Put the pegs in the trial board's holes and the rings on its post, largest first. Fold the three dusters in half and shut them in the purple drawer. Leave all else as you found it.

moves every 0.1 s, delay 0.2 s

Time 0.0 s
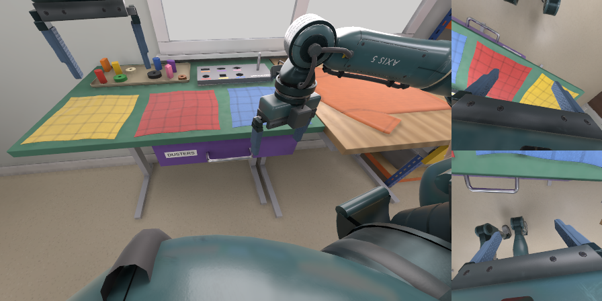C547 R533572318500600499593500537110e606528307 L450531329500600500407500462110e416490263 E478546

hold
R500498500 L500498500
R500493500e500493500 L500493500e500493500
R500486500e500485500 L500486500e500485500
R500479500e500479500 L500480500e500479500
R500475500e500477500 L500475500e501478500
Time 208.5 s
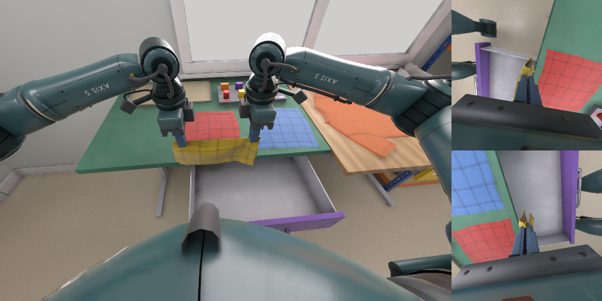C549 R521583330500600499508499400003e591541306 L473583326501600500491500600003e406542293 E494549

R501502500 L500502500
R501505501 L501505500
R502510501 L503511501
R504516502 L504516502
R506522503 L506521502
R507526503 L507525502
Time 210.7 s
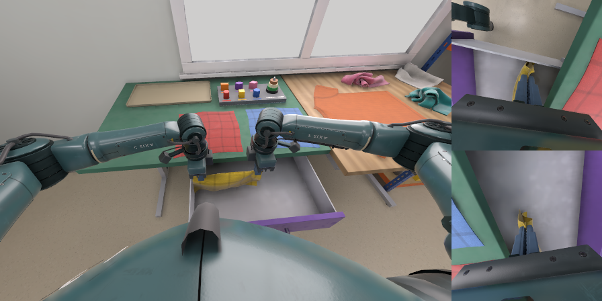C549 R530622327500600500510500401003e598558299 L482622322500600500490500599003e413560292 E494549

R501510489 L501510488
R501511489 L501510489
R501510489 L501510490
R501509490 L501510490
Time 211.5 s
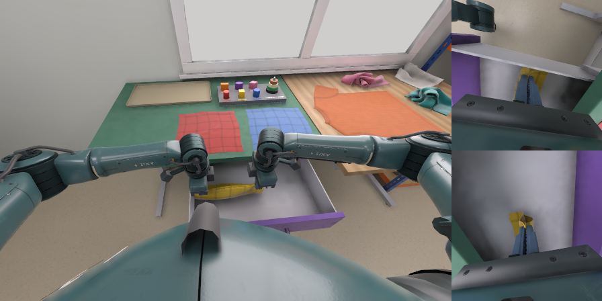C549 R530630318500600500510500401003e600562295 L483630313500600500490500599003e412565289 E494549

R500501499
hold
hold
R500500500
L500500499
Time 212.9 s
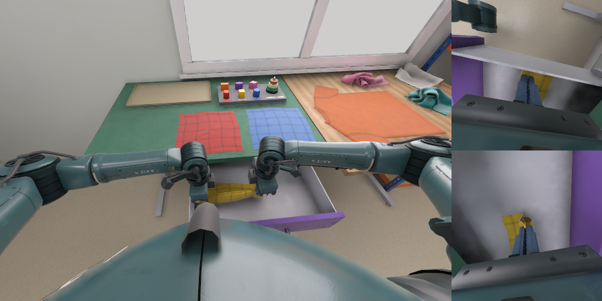C549 R531633314500600500510500401003e601563294 L483633310500600500490500599003e411568288 E494549

R501504495 L500504495e500509495
R501505495 L500504496e501509495
R501504496 L500504496e501508496
R500504496 L500504495e501507496
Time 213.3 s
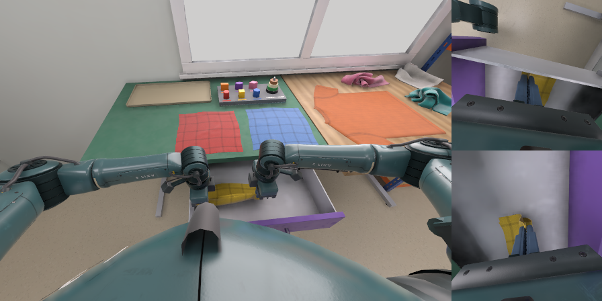C549 R531635312500600500510500401003e602564293 L484635308500600500490500599003e411570287 E494549

R500504495 L501504495e501507496
R500504495 L501504495e501507496
R501503495 L501503496e501507496
R501503496 L500504496e501507496
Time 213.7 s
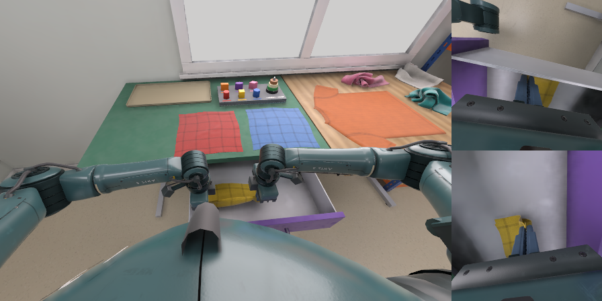C549 R531637310500600500510500401003e602565293 L484637306500600500490500599003e411573285 E494549

R500504496 L500504495e501507496
R500505496 L500504495e501506496
R500504495 L500504495e501506496
R501504495 L500504496e501506496
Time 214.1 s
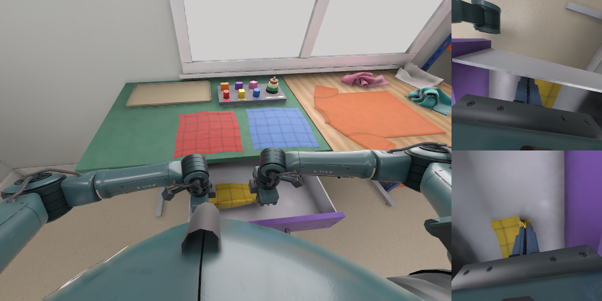C549 R531638309500600500510500401003e602566292 L484638304500600500490500599003e411576283 E494549

R501504495 L501504496e501506496
R501503495 L501503495e501506495
R500503495 L501503495e501506495
R500503495 L500503495e501507495
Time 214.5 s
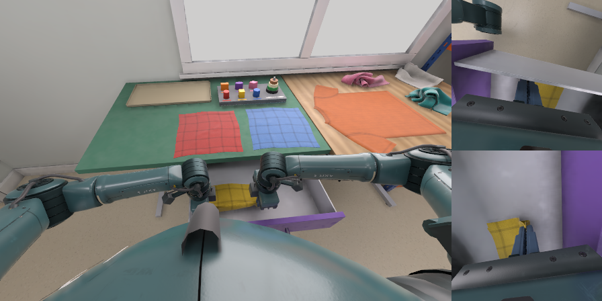C549 R532640307500600500510500401003e603567291 L484640302500600500490500599003e411578281 E494549

R500502495 L500502495e501506496
R501501496 L500501496e501504497
Le501502498
L500501499
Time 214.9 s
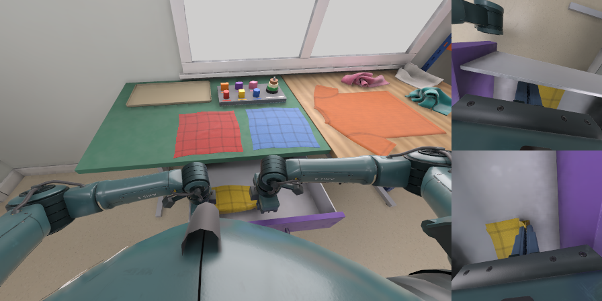C549 R532640304500600500510500401003e603567291 L484640300500600500490500599003e411581279 E494549

hold
hold
hold
R500500500500500500527 L500500500500500501527
hold
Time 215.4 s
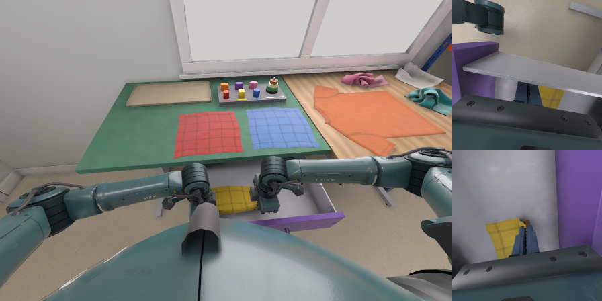C549 R532641304500600500510500401003e603567290 L484641300501600500490500599003e411582278 E494549

hold
hold
hold
hold
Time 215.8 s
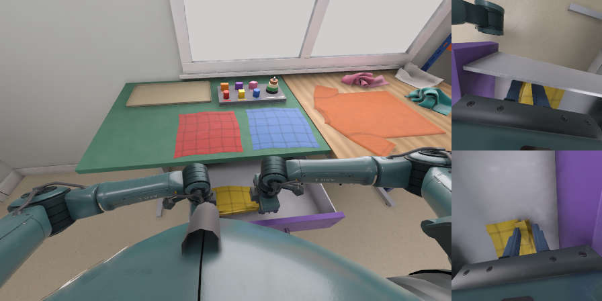C549 R532641304500600500510500401029e603567290 L484641300500600500490500599027e412582279 E494549

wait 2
R500500499
L500500499
R500500497 L500500496e499504496
R501500495 L500500494e499507494
R501500493 L501500493e500508493
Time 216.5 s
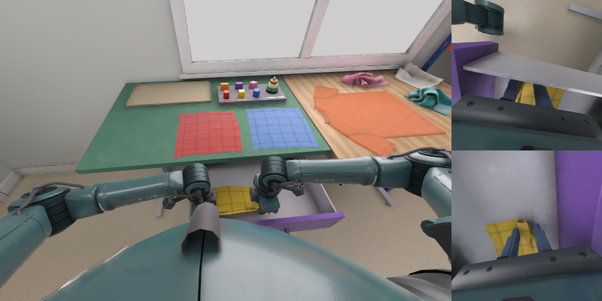C549 R532641304500600500510500401030e603567290 L484641299500600500490500599030e412582279 E494549

R501500492 L501499493e500508493
R501498492 L501497493e500507493
R501496493 L500496493e500507493
R500491495 L501492495e500505495
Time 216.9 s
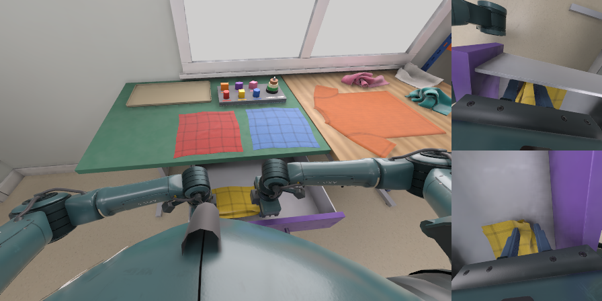C549 R532641302500600500510500401030e604568290 L485641297500600500490500599030e412585276 E494549

R500487498 L500488497e500503497
R500483500 L500483499e501501500
R499481501500500500503 L500481501500500500503e501499502
R497478504 L498477505e500496504
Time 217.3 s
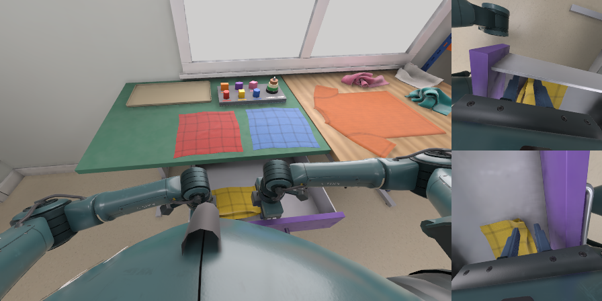C549 R532637299500600500510500401030e605567289 L485637295500600500490500599030e412587274 E494549

R495474508500500500504 L495474509500501500507e498491507
R492470513 L491470514
R489468517500500500504 L489468517500500500507
R487468521 L488468520
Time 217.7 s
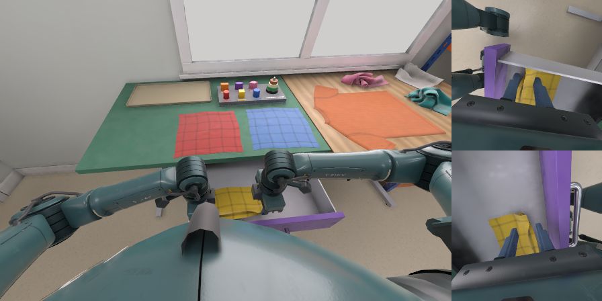C549 R531628301500600500510500401037e605563291 L484628297500600500490500600033e412585276 E494549

R486470523 L487470523500500500503
R485473527 L485473527
R484476530500500500505 L484477530500500500503
R483479532 L483480532e493480510
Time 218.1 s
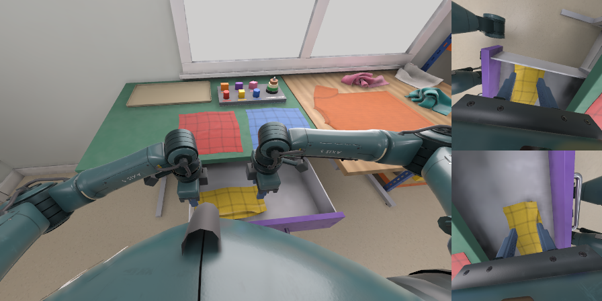C549 R526615309500600501510501401041e600558297 L479615305500600500490500600043e410579280 E494549

R484481532500500500503 L483481533500500500503e491473512
R484482533 L483482533e493474511
R484483534 L484483534
R486487536 L487487536
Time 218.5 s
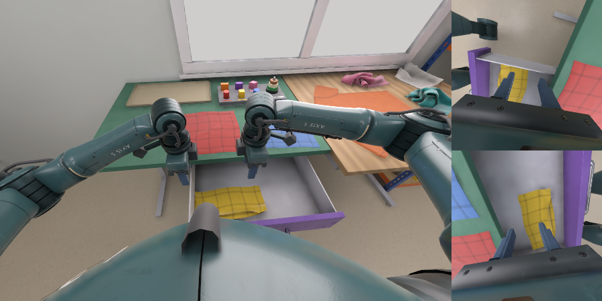C549 R520606322500600500510500401049e592554303 L472606318500600500491500600049e407570284 E494549

R489491538500500500500 L490491538
R493496540 L493495540
R495498541 L494498541
R496500541 L496500541
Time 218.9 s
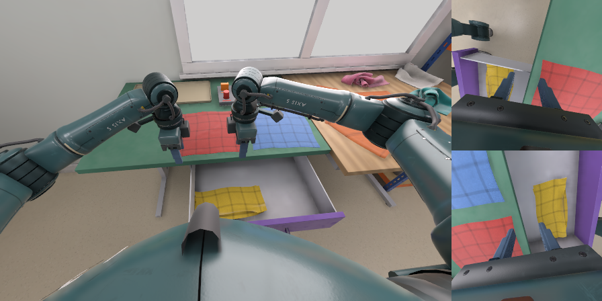C549 R514600337500600500510500400049e583550308 L467600333500600500491500600049e408563288 E494549

R496500541 L496500542
R495500541 L496500542
R495501541 L495500541
R496501537 L496500537
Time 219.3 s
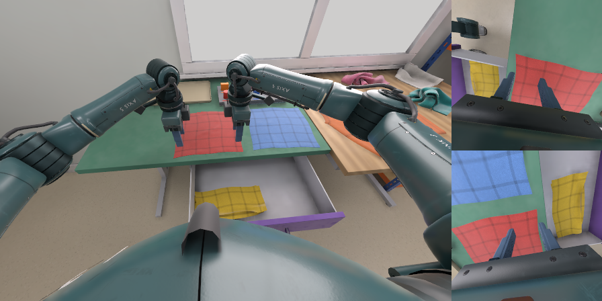C549 R512600354500600500510500400049e573548311 L465600350500600500491500600049e415558294 E494549

R497500531 L497500531
R498500521 L498500521
R499500512 L499500512
hold
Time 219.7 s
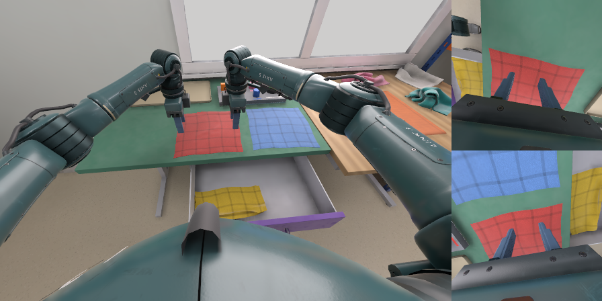C549 R511600369500600500510500400049e560545313 L463600365500600500491500600049e427552299 E494549

R500500502
L500500500500499500500
hold
hold
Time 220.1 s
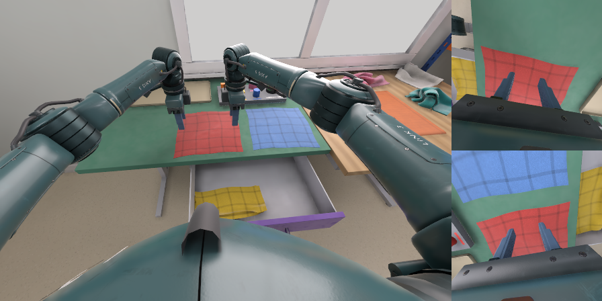C549 R510600373500600500510500401049e556544313 L463600368500600500491500600049e430550300 E494549

hold
hold
R500503501 L499503501
R500506502 L499506502
R500512504 L499512504
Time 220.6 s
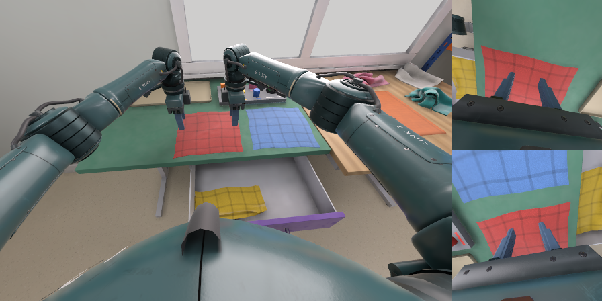C549 R510600373500600500510500400049e556544313 L463600368500600500490500599049e430550300 E494549

R500516506499499500500 L499516505
R500519506 L499519505500499500500
R500520505 L499519504
R500517504 L500517503
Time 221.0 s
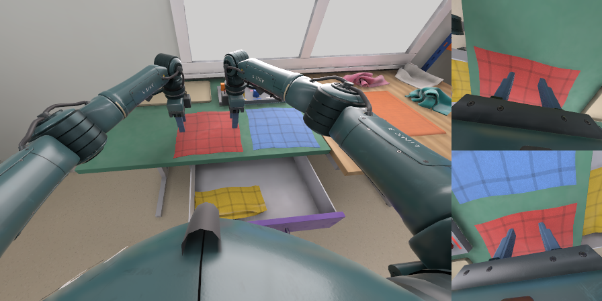C549 R510605375500600499511499401049e553546313 L462605370500600500490500599049e432551300 E494549

R500513503 L500513502
R500508501 L500508501
R500505500 L500505500
L500502500
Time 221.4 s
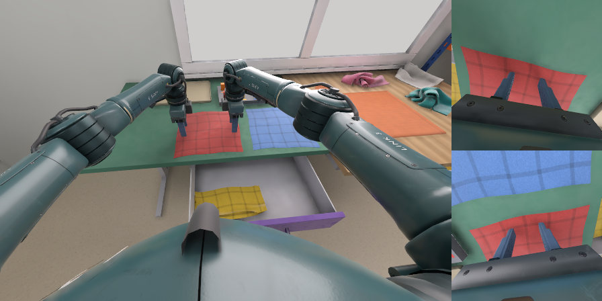C549 R511612376500600499511499401049e548548312 L462612371500600500489500599049e435553300 E494549

hold
hold
R500501500 L500501500
R500502500 L500502500
R500503500 L500503500
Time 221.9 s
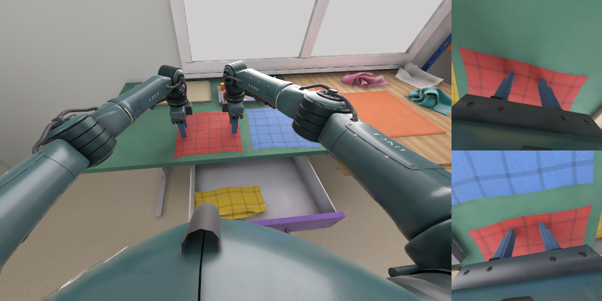C549 R510612376500600500511500401049e548549312 L462612371500600500489500599049e436554300 E494549

R500504500 L500503500
R500504500 L500504500
R500503500 L500504500
R500503500 L500504500
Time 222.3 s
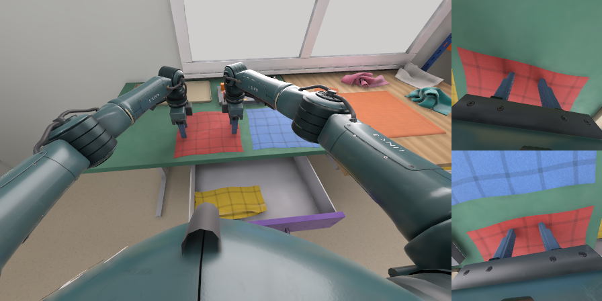C549 R510613376500600500511500401049e547550312 L462613371500600500489500599049e436554300 E494549

R500504500
hold
hold
hold
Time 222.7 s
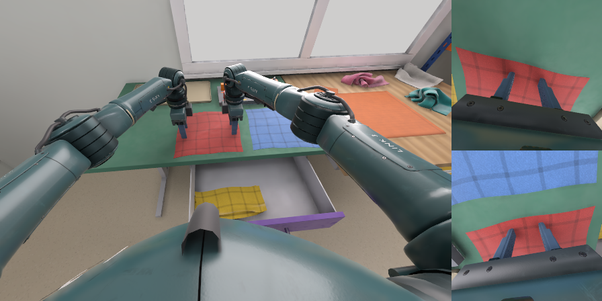C549 R510614376500600500511500401049e547550312 L462614371500600500489500599049e436554300 E494549

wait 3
R500503500499500500494 L500505500499500500494
L500504500
hold
R500504499
R500504499500500500495 L500504499500500500494
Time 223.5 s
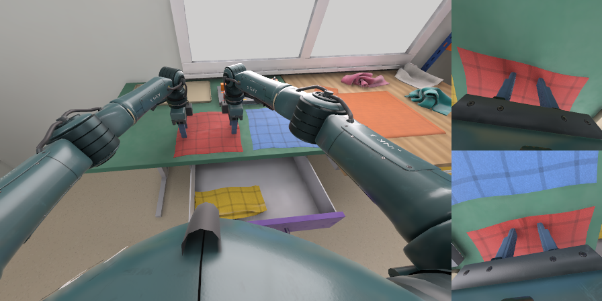C549 R510614376500600500511499401043e546550312 L462614371500600500489500599044e437554301 E494549

hold
hold
hold
R501504500499500500494 L500505500499500500495
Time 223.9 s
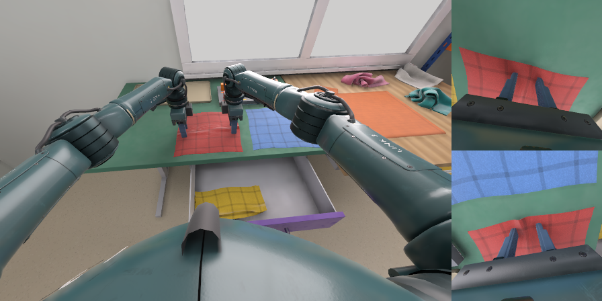C549 R510614376501600500511500401038e547550312 L462614371500600500489500599038e436554300 E494549

hold
L500504500
hold
R500504500500500500495 L500504500500500500494
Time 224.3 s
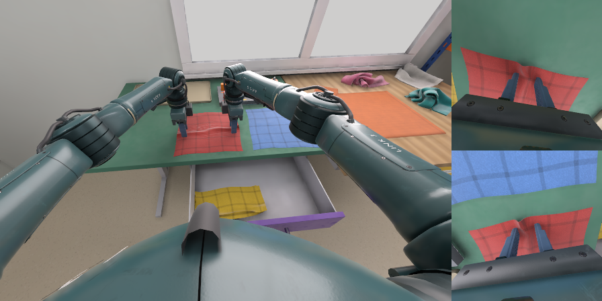C549 R510614376500600500511500401033e546550312 L462614371500600500489500599033e437554301 E494549

hold
hold
hold
R501504500499500500494 L500505500499500500494
hold
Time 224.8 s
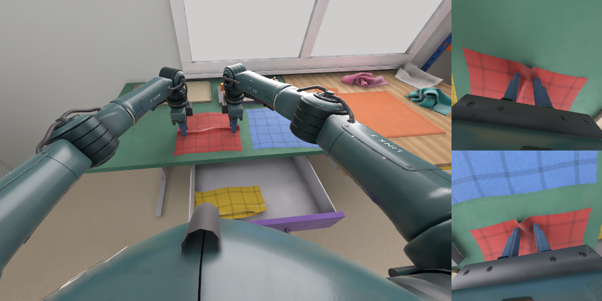C549 R510614376501600500511500401028e547550312 L462614371500600500489500599028e437554301 E494549

L499504500
hold
R500504500500500500494 L499504500500499500494
hold
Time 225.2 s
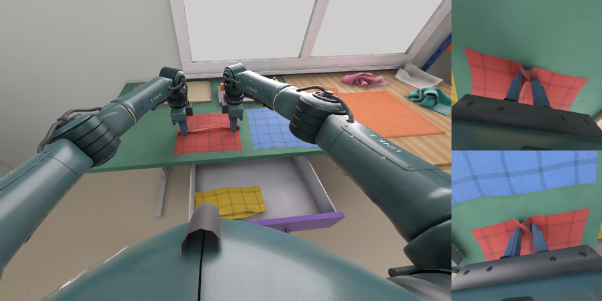C549 R510614376501600499511499401023e546550312 L462614371500600499489501599023e437554301 E494549

L500504500500500500500
hold
R501504500499500500494 L499505500500500500495
hold
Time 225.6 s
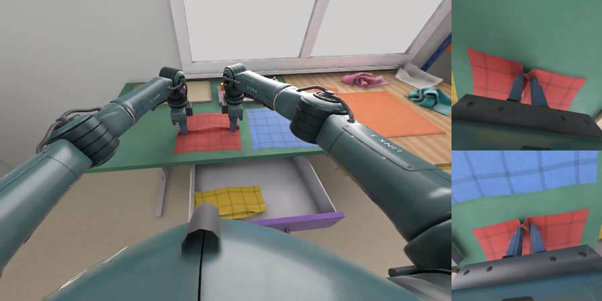C549 R510614376501600500511500401017e547550312 L462614371500600500489500599017e437554301 E494549

L499504501
hold
R501504500500501500494 L499504500500500500494
R501504500500501500494 L499504500500500500494
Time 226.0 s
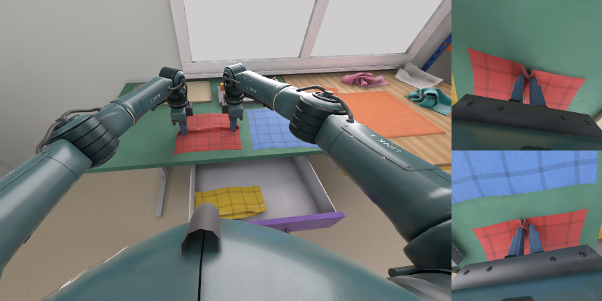C549 R510614376500600500512499401012e546550312 L462614371500600500489500599012e437554301 E494549

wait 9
L499505500
hold
hold
L499504500
hold
hold
hold
hold
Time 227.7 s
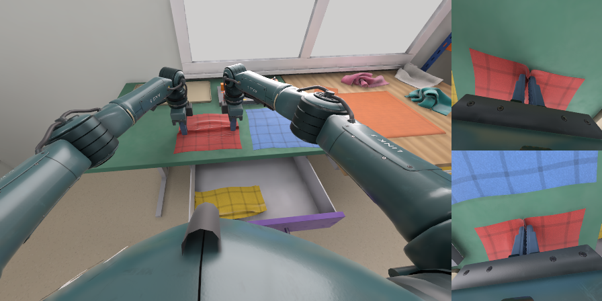C549 R510614376500600500511500401003e547550312 L462614371500600500489500599009e436554301 E494549

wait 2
L499505501
hold
L499504500
R501505500
hold
R501504501
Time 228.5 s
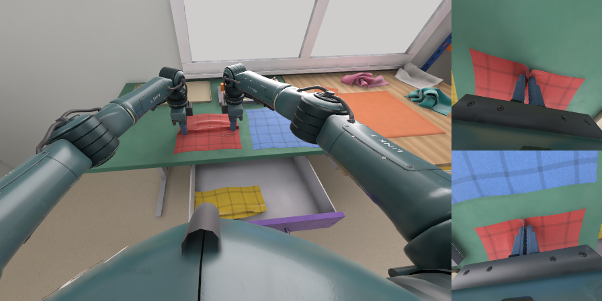C549 R510614376500600500511500401003e547550312 L462614371500600500489500599009e437554301 E494549

hold
hold
L499505501
hold
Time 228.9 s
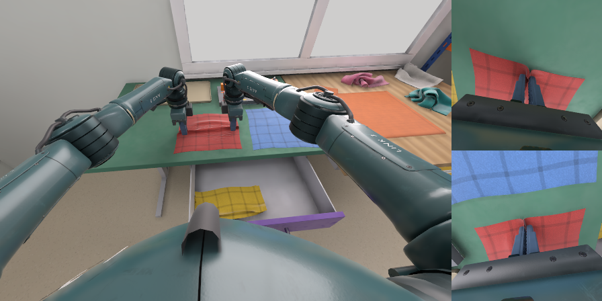C549 R510614376500600500511500401003e546550312 L462614371500600500489500599009e436554301 E494549

hold
L499504500
hold
hold
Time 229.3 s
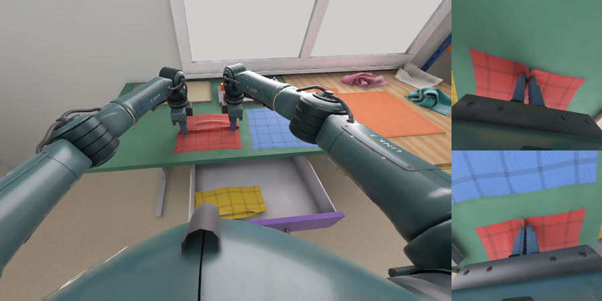C549 R510614376500600500511500401003e546550312 L462614371500600500489500599009e437554301 E494549

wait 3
L499505501
hold
hold
L499504500
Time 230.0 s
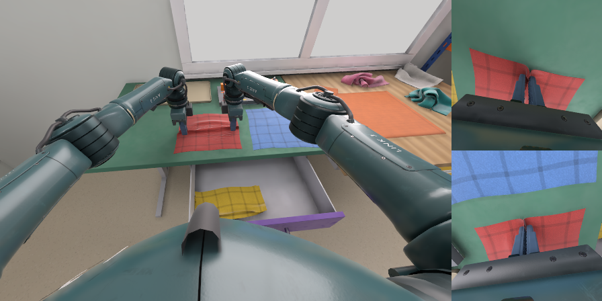C549 R510614376500600500511500401003e546550312 L462614371500600500489500599009e437554301 E494549

hold
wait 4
L499505501
hold
hold
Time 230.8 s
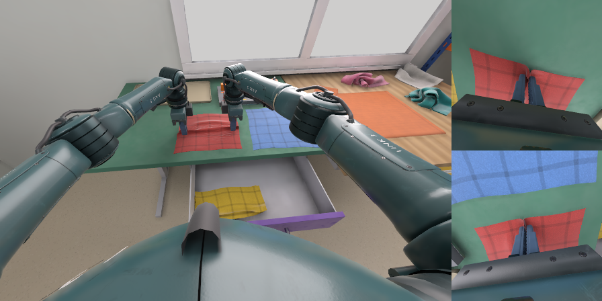C549 R510614376500600500511500401003e546550312 L462614371500600500489500599009e436554301 E494549

L499504500
hold
hold
hold
hold
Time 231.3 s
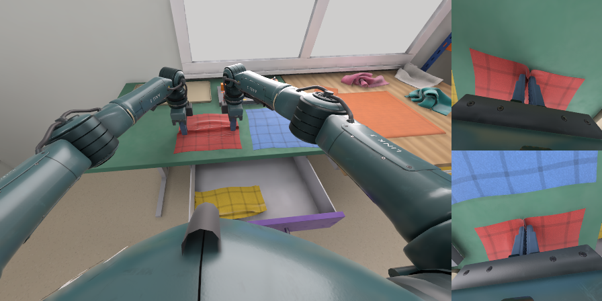C549 R510614376500600500511500401003e546550312 L462614371500600500489500599009e436554301 E494549

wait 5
R501503500 L499503501
R501502500 L499501501
R501499500 L499499500
R501495500 L499496500
R501491501 L500492499
R501487500 L500487499
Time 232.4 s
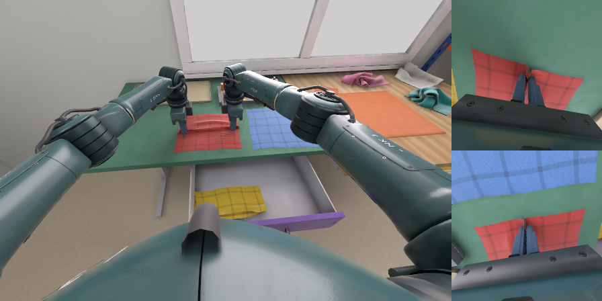C549 R510614376500600500511499401003e547550312 L462613371500600500489500599008e436554300 E494549

R501484499 L500483499
R501480498 L500480499
R501477498 L500478498
R500476498 L500476498
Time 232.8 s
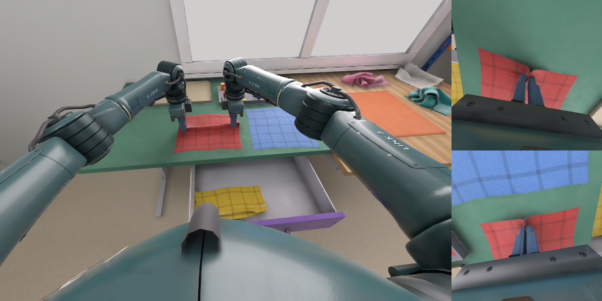C549 R510609376500600499511499401003e549547312 L462608370500600500489500599007e435552300 E494549

R500475498 L500474497
R500475497 L500475497
R500475496 L500475496
R501476494 L500477495
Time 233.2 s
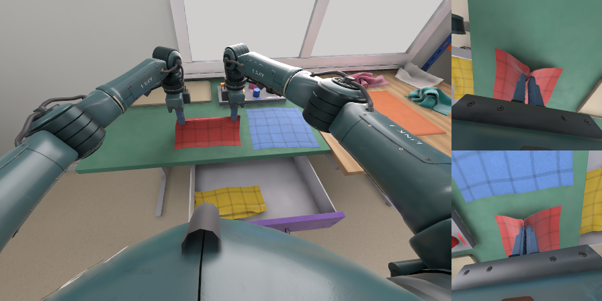C549 R510599375500600500511500401003e552543313 L462599370500600500489500599007e432548301 E494549

R501478492 L500478492
R501482488 L500482488
R500487483 L500487483
R500492478 L500493478
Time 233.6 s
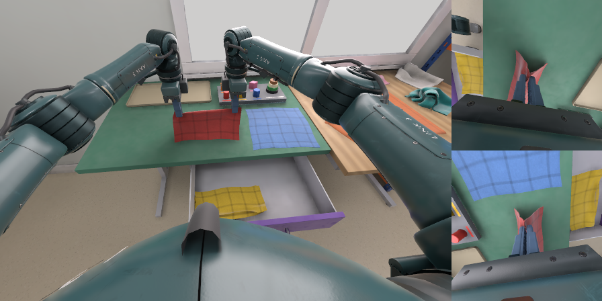C549 R511589373500600500511500401003e556539314 L462589367500600500489500599007e429545301 E494549

R500495474 L500496474
R500497471 L500497472e474500491
R500498469 L500499470e472494490
R500499469 L500499469e473491490
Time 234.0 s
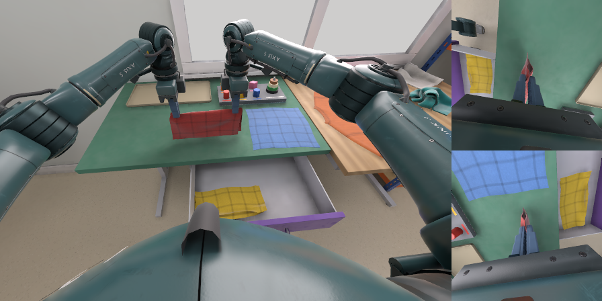C549 R510585364500600500511500401003e565538313 L462585359500600500489500599007e421547298 E494549

R500500469 L500500469e476492490
R500499469 L500499469e479496490
R499499469500501500500 L500500469499501500500e483499491
R500499469 L500499470e484497491
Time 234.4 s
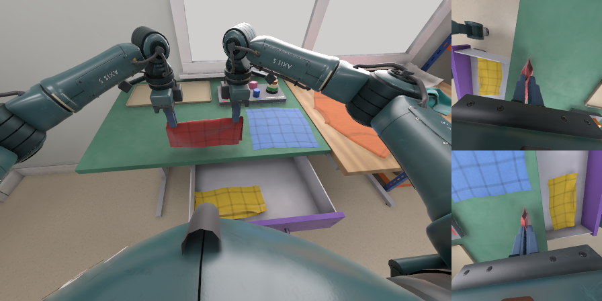C549 R510584351500600500511500401003e573540312 L462584346500600500489500599007e409544294 E494549

R500500470 L500500471e484492491
R500500472 L500499472
R500499476 L500499476
R500499481 L500500481
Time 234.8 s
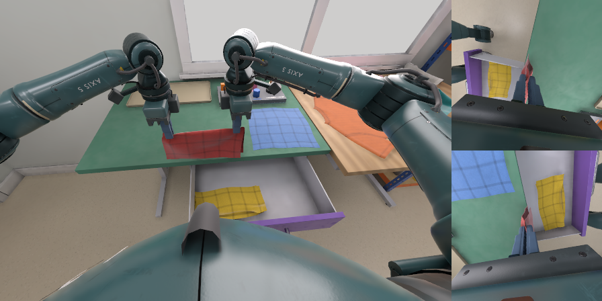C549 R510584338500600500510500400003e578542311 L462584334500600500490500599007e402543290 E494549

R500500486 L500500486
R500500491 L500500492
R500500495 L500500496
L500500498
